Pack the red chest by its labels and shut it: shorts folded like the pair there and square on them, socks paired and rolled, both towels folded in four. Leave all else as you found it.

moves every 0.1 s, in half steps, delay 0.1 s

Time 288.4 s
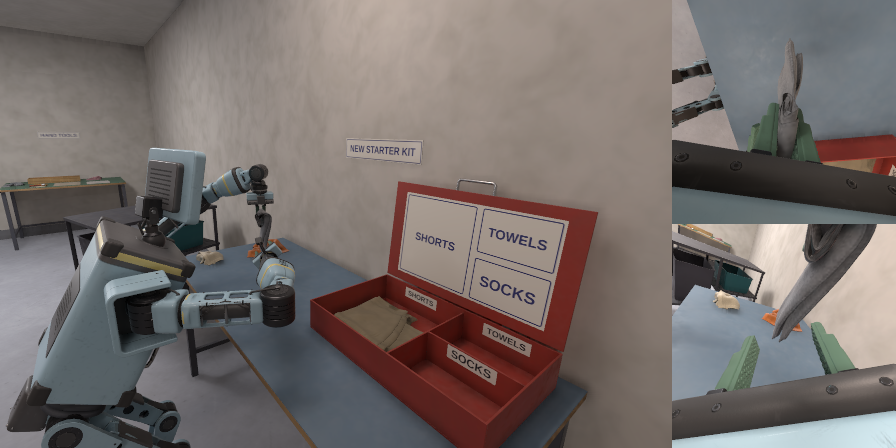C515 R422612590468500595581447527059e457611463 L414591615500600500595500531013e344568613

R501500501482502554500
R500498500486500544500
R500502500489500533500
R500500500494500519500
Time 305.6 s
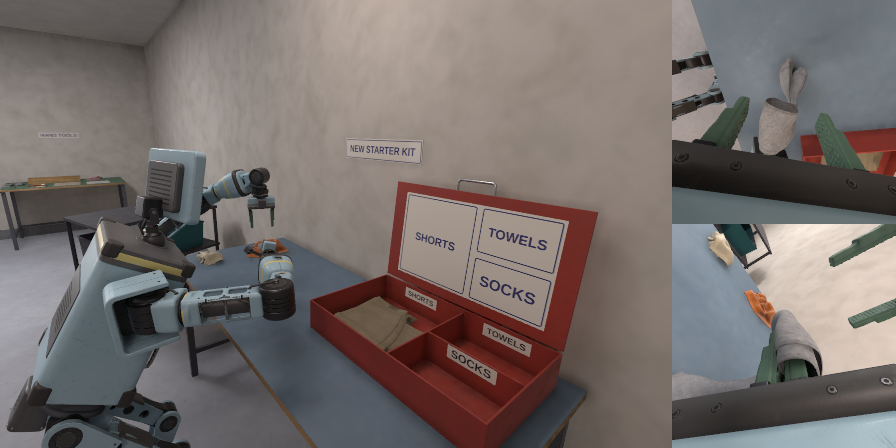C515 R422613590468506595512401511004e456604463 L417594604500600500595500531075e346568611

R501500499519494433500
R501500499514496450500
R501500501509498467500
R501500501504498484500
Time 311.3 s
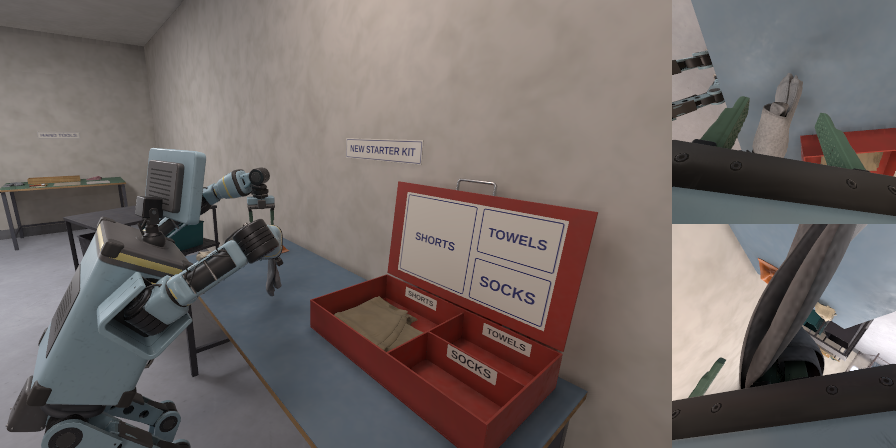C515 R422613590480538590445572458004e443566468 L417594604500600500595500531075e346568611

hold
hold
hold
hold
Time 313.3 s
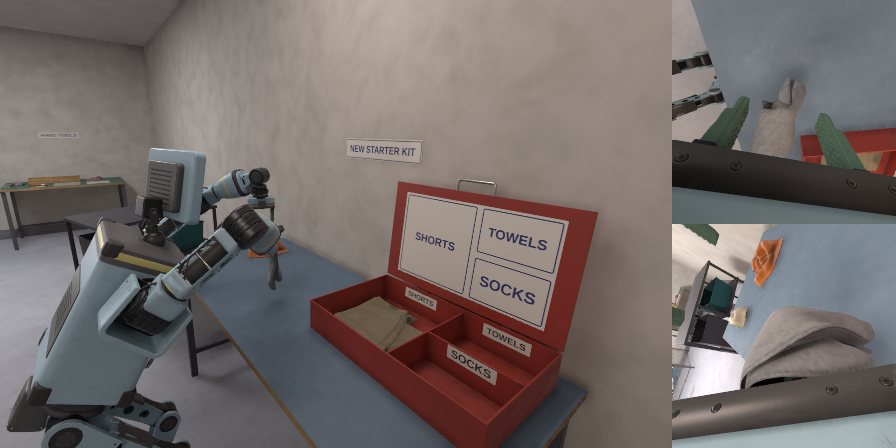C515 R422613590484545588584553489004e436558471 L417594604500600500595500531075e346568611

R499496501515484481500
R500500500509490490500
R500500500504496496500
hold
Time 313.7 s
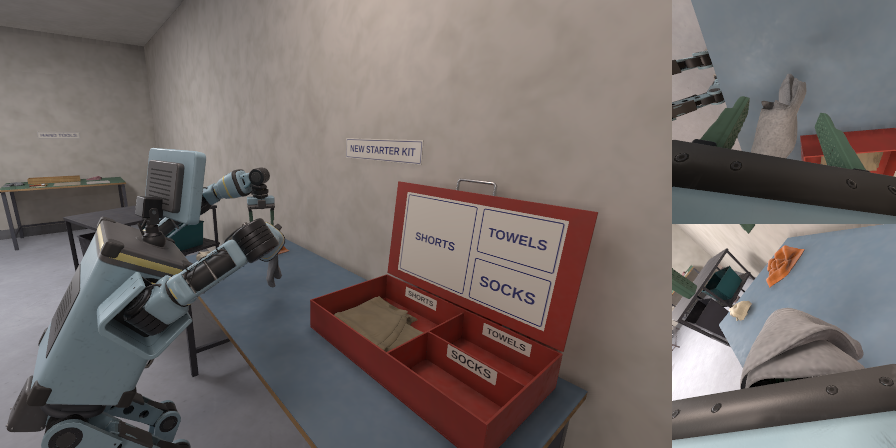C515 R422613590479538590592539505004e443566468 L417594604500600500595500531075e346568611

hold
hold
hold
hold
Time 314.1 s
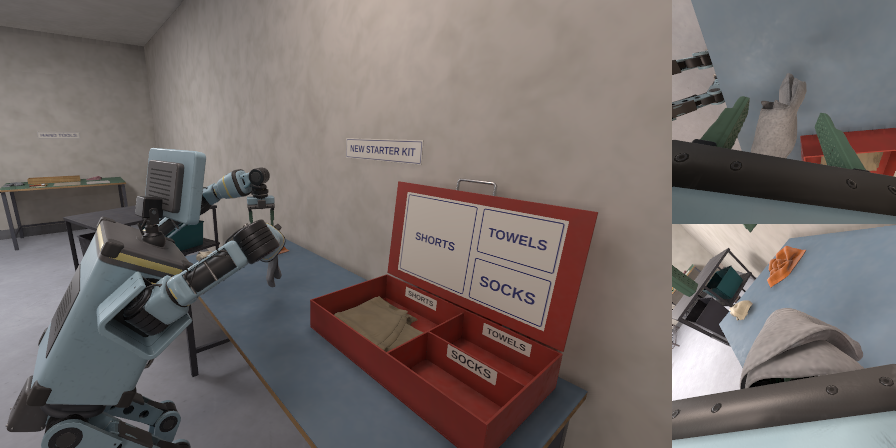C515 R422613590479537590592538505004e443566468 L417594604500600500595500531075e346568611

hold
hold
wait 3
R497500500500496497500
R493502502501490490500
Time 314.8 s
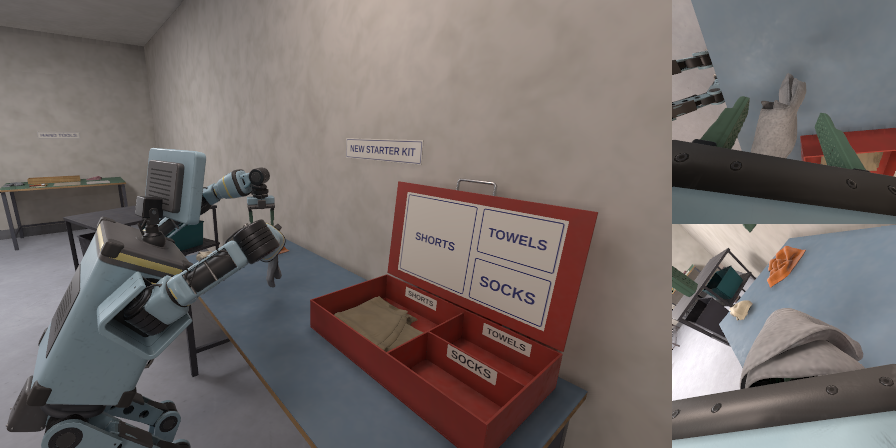C515 R422613590479537590592538506004e443566468 L417594604500600500595500531075e346568611

R490506502502482480500
R486508503503474470500
R483506504507470460500
R483506504512468449500
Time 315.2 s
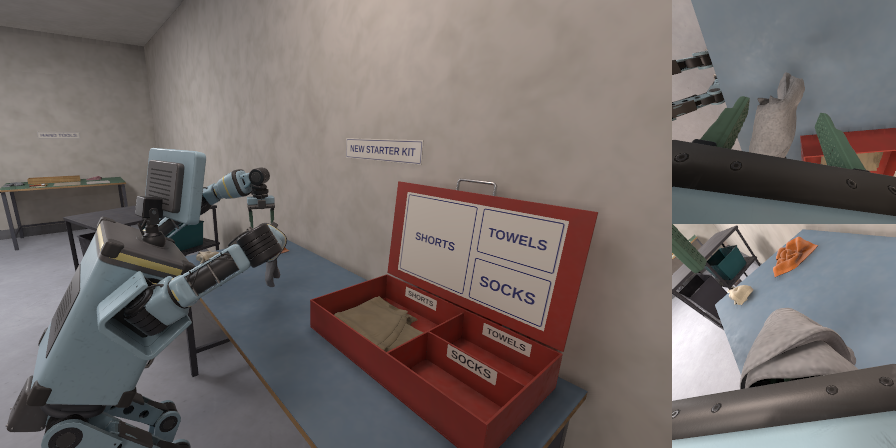C515 R419614590473540588596521520004e444569469 L417594604500600500595500531075e346568611

R486504503519466438500
R492502503526466431500
R497500503532466427500
R499498501538468426500
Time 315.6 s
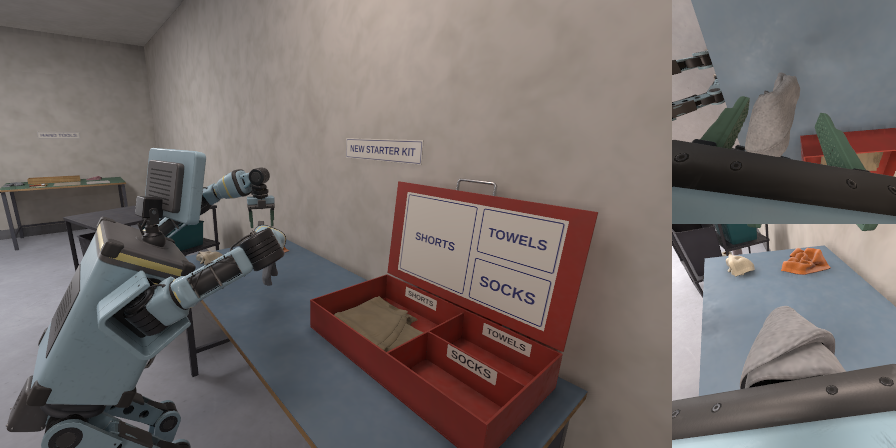C515 R417614591471540587588477541004e446572470 L417594604500600500595500531075e346568611

R501496501545472427500
R503494500548474430500
R506494500548476436500
R507494498545482446500
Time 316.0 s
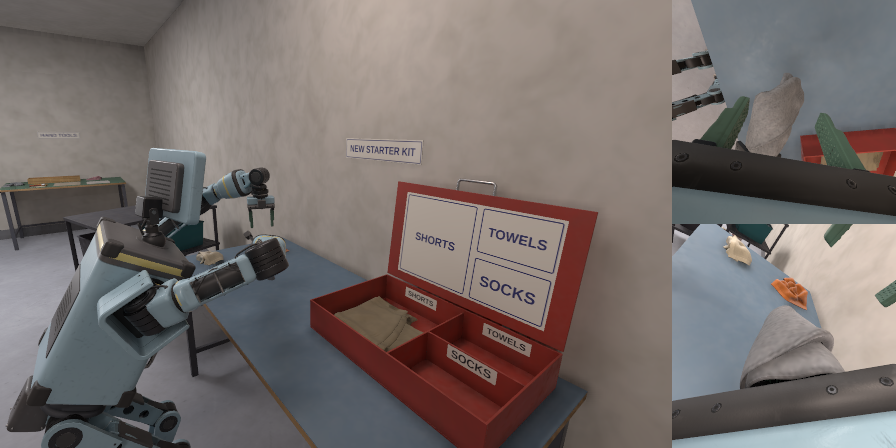C515 R417613591470524592545418536004e449578468 L417594604500600500595500531075e346568611

R511496497535488459500e524572486
R508496497526492472500e523578484
R511498497519496479500e515570487 Le500500500
R508500497514498485500e509554490 Le500500500
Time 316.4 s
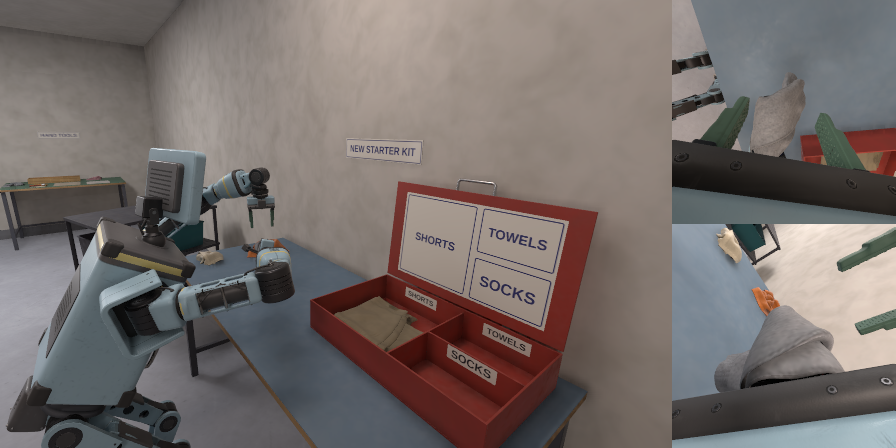C515 R420613590468510594517403516004e455594465 L417594604500600500595500531075e346568611

R506500497509498490500e507544493 Le500498500
R506500497508500491500
R506500500505500494500e500524497
R503500500
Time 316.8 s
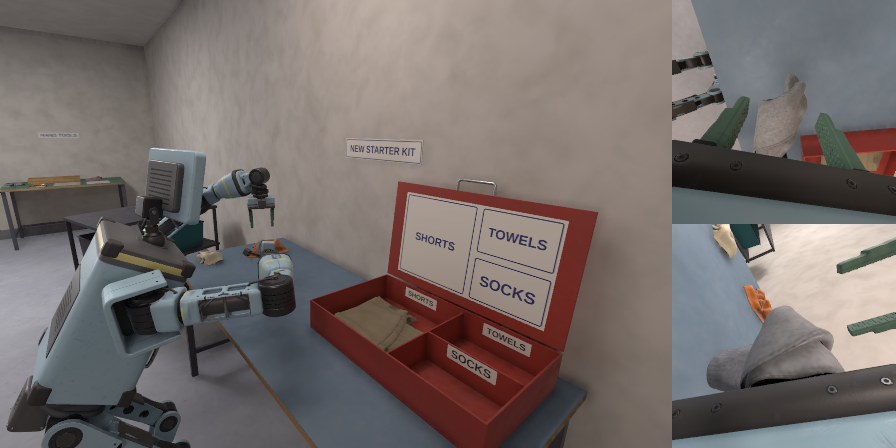C515 R422613590468506595509401509004e456603463 L417594604500600500595500531075e346568611

hold
hold
R500500500501500499500
R500500500
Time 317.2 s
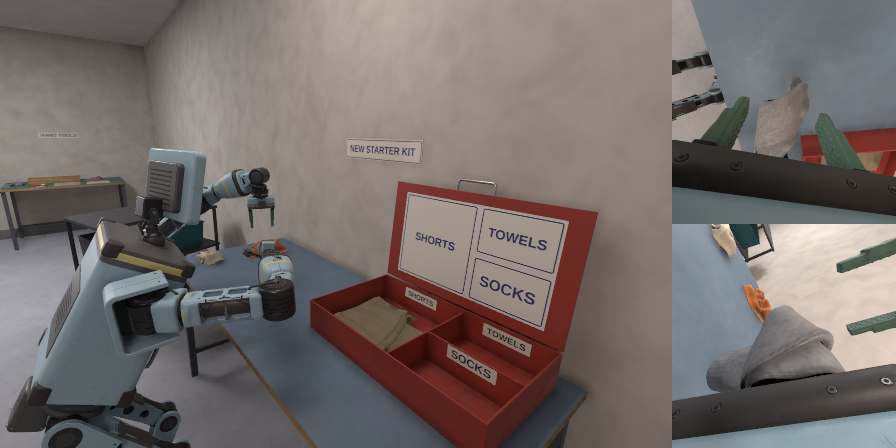C515 R422613590468506595509401509004e457606463 L417594604500600500595500531075e346568611

hold
hold
hold
hold
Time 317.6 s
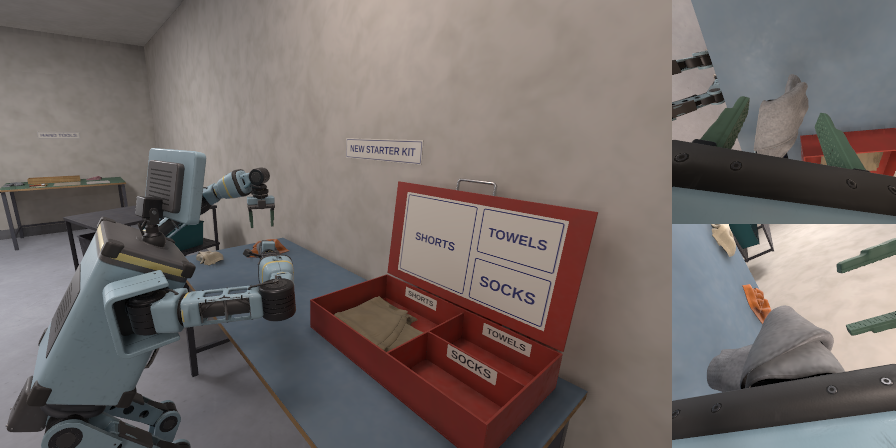C515 R422613590468505595509401508004e457606463 L417594604500600500595500531075e346568611

hold
hold
hold
hold
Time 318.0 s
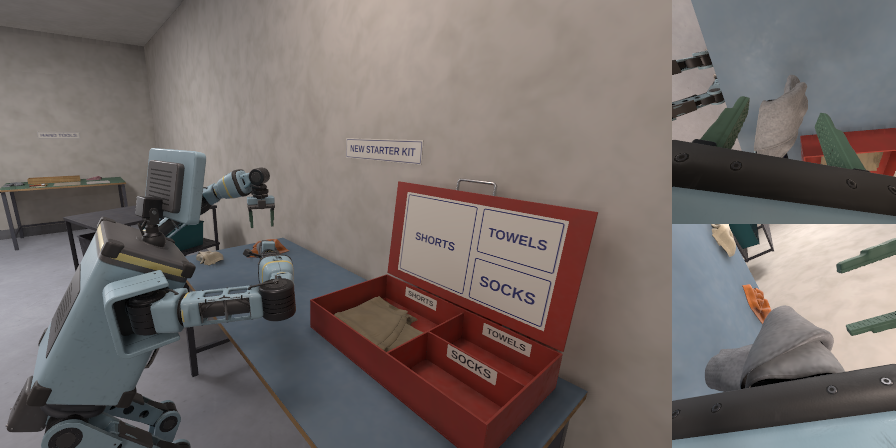C515 R422613590468505595509401508004e457606463 L417594604500600500595500531075e346568611

hold
hold
hold
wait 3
R496500502501500499500
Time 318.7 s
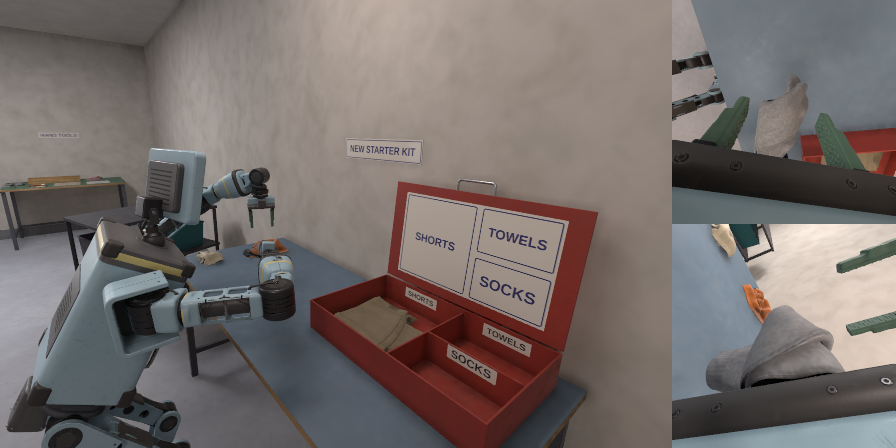C515 R422613590468505595509401508004e457606463 L417594604500600500595500531075e346568611

R489500506504498493500
R481502509508496486500
R475504512512496481500
R472504512517496475500
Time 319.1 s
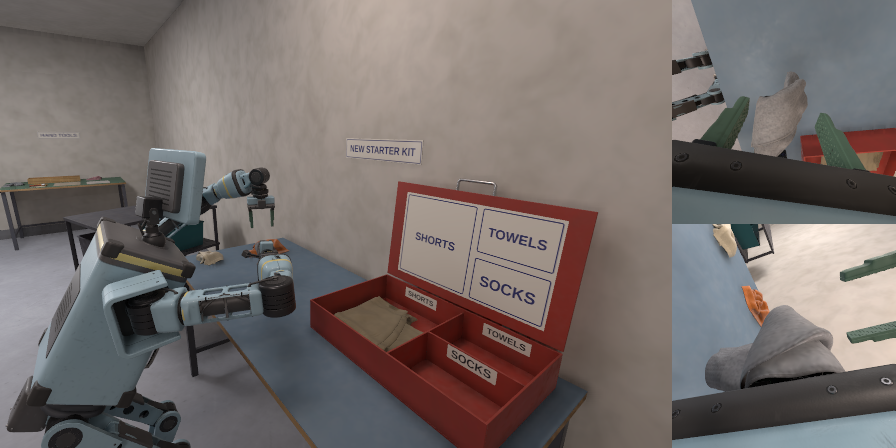C515 R420613591467504594503400505004e456604465 L417594604500600500595500531075e346568611

R472504512521496468500
R476506511524498462500e491466527
R481506509529500456500e486456530
R485506508532502451500e484458532
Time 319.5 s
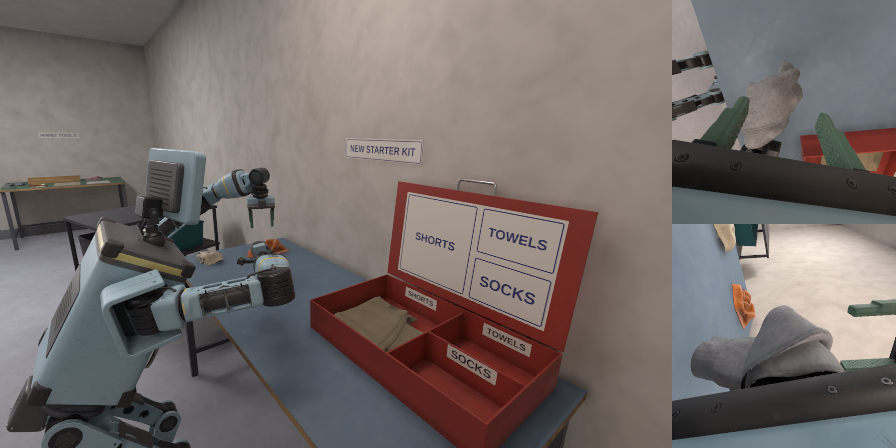C515 R414614593465497593481402490004e454598470 L417594604500600500595500531075e346568611

R492510503533504449500e486466527
R499502501535506445500e483462528
R504504498536510443500e480462531
R508502497534512442500e479462529
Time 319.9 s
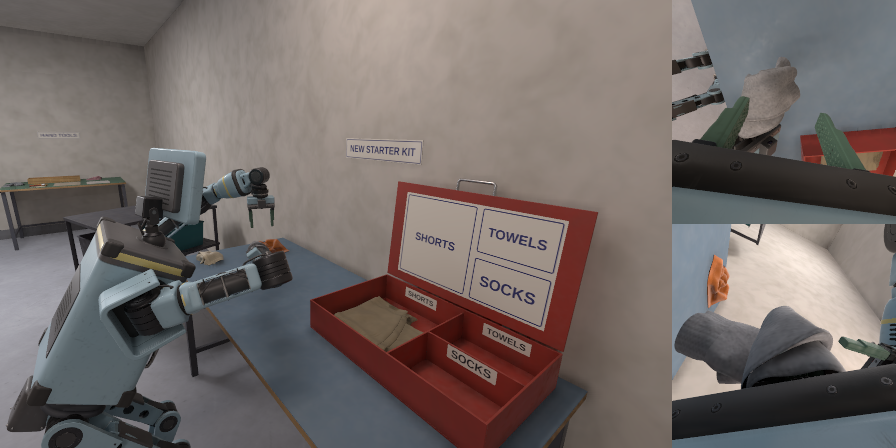C515 R411615594464487593445423468004e451589477 L417594604500600500595500531075e346568611

R515500495532514442500e477458525
R521498492528516447500e474458525
R526496489525516452500e471454522
R531492487520516458500e471454517
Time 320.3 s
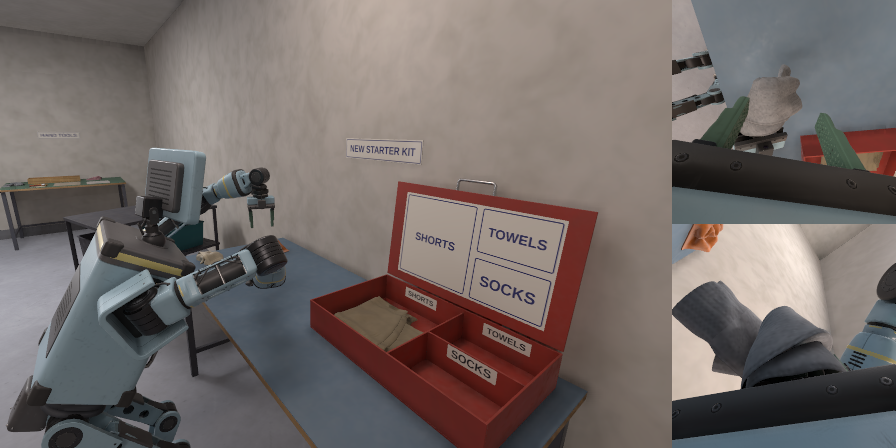C515 R414615594466480592419456461004e446580483 L417594604500600500595500531075e346568611

R532488486513516466500e475460509
R528488488509514476500e479466505
R519490491508510483500e482472505
R513494495504508490500e489484503
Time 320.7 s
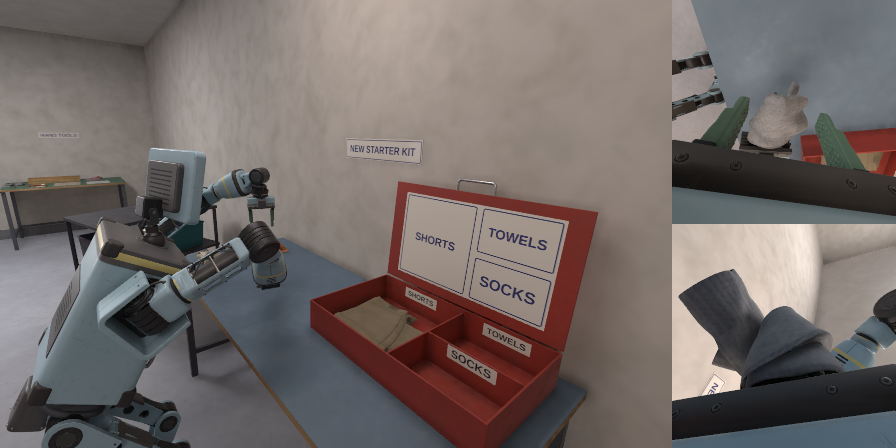C515 R420614591471476593406487467004e440571485 L417594604500600500595500531075e346568611

R507498498501504496500
hold
R500500500
hold
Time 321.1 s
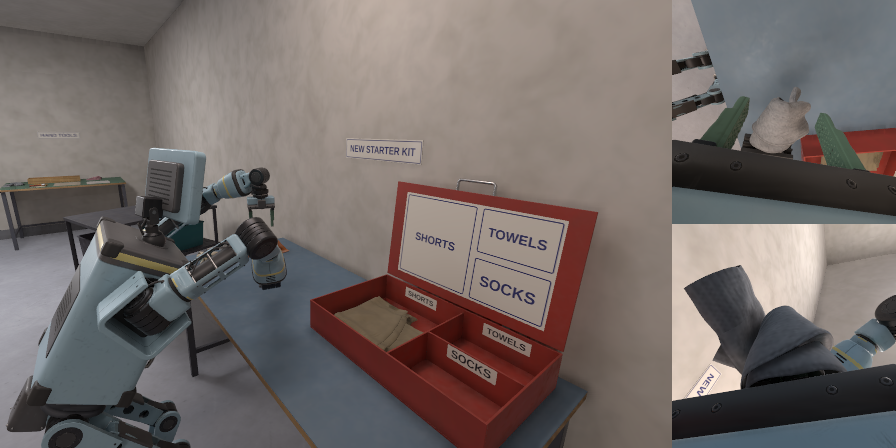C515 R422613590474476593404494471004e439569486 L417594604500600500595500531075e346568611

hold
hold
hold
hold
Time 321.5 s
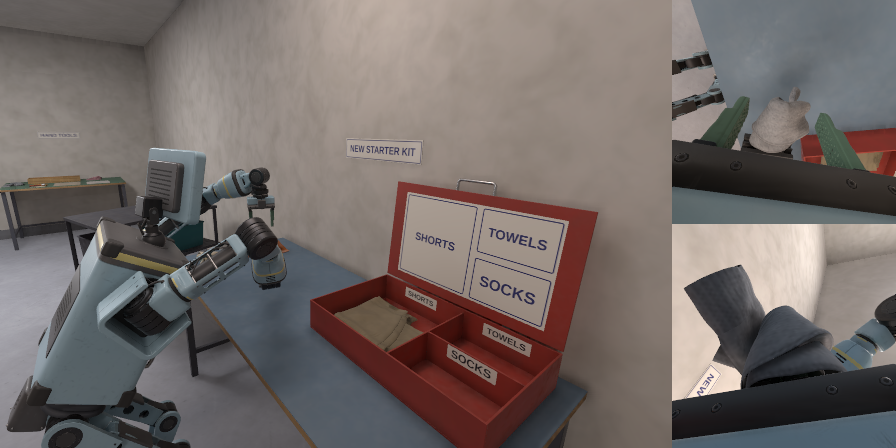C515 R422613590474476593404493471004e439569486 L417594604500600500595500531075e346568611

hold
L512516484500500500512
L524534468500500500525
L530540462
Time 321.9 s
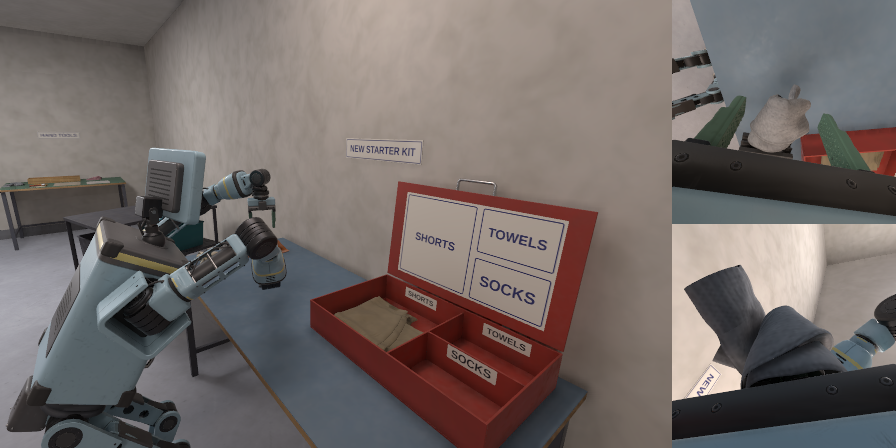C515 R422613590474476593404493471004e439569486 L419596601500600500595500531089e347569611

L527540468
L516544480
L505550491500500500497
L500550497e494516516
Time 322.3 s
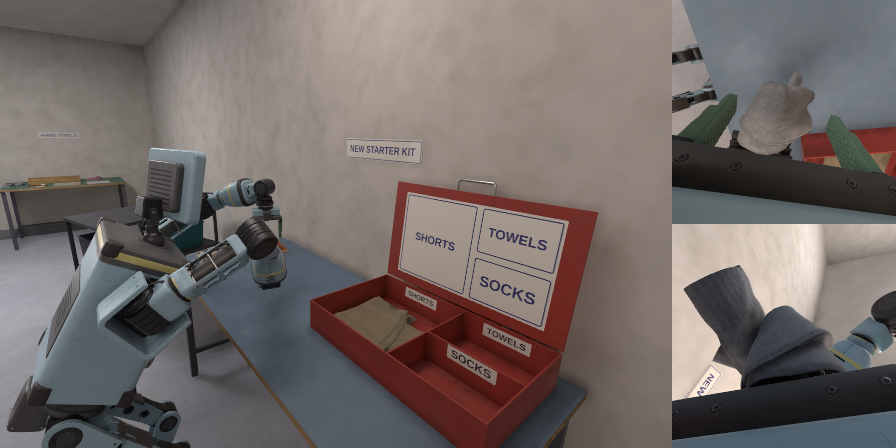C515 R422613590474476593404493471004e439569486 L424606596500600500595500531100e351573610

L500550500500500500496
L500550497
L500548497500500500483
L499530499
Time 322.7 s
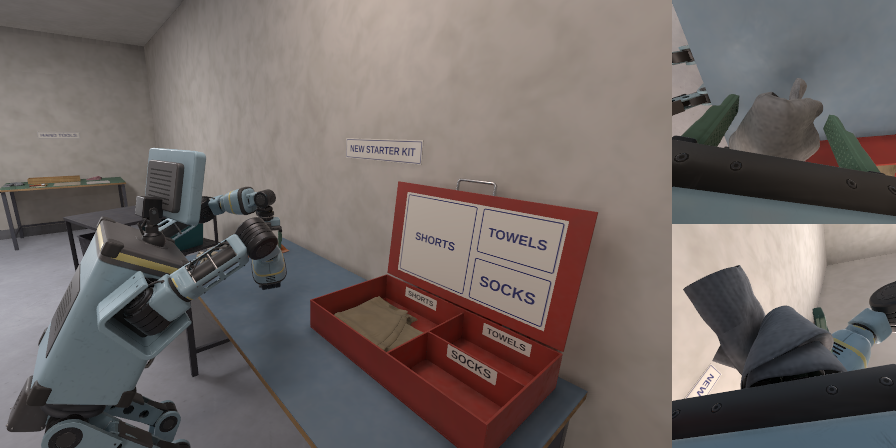C515 R422613590474476593404493471004e439569486 L424617595500600500595500531089e351577613

L496508499500500500480
L494500497
L494498497500500500490
L494500497500500500490
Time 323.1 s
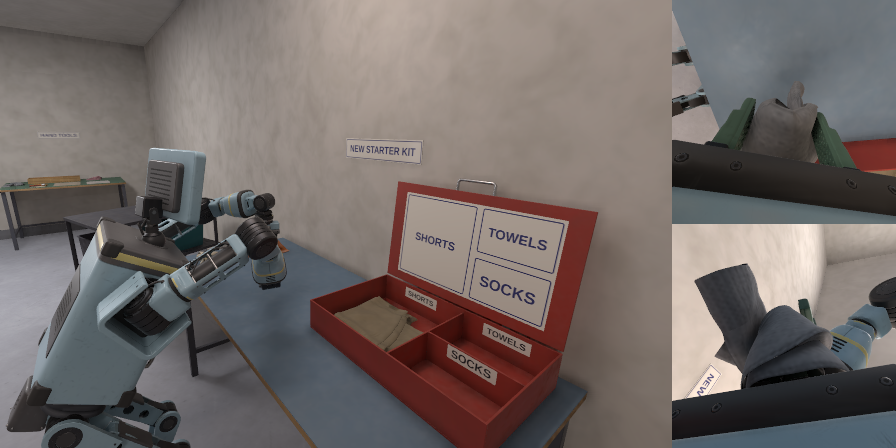C515 R422613590474476593404493471004e439569486 L423620595500600500595500531062e350579615

L496500499500500500490
L497500500
L500500500500500500497
hold
